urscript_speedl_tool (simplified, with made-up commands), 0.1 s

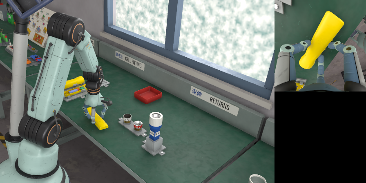R -182 835 1214, 0 100 0, -85 0 -53, 50, tips 0 -38 146, 25 18 145, -25 18 145. Base. Camera 866, 2 49 87, 100 -4 0

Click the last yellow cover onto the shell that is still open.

speedl(in_tool([-0.014, -0.005, -0.124, 0.00, 0.00, 0.00]), a=5)
rq_move(191)
set_thumb([0.000, 0.000, 0.000])
set_index([0.000, 0.000, 0.000])
set_middle([0.000, 0.000, 0.000])
set_base([0.000, 0.000, 0.00])
